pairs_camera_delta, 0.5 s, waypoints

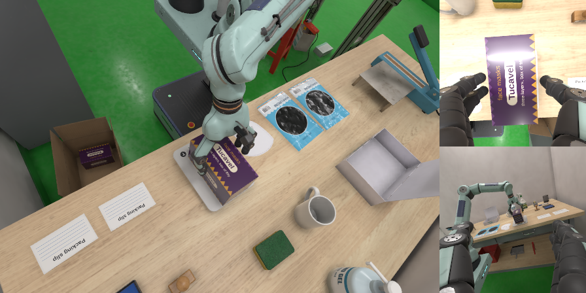R -419 -529 637, 67 73 -16, -74 67 -4, 152, tips 0 -92 177, 15 90 178, -15 90 178. L 10 26 619, -3 62 78, -80 46 -40, 108, tips 0 67 177, 15 -63 178, -15 -63 178. Camera 1576, 18 -46 -87

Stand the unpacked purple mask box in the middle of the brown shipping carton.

R: position x=+0 y=+0 z=+0 | L: position x=+0 y=+3 z=+3 rotation rx=-0.1 ry=-0.1 rz=+0.0 grip=-4 thumb thumb_x=+0 thumb_y=-2 thumb_z=+0 index index_x=+0 index_y=+2 index_z=+0 middle middle_x=+0 middle_y=+3 middle_z=+0
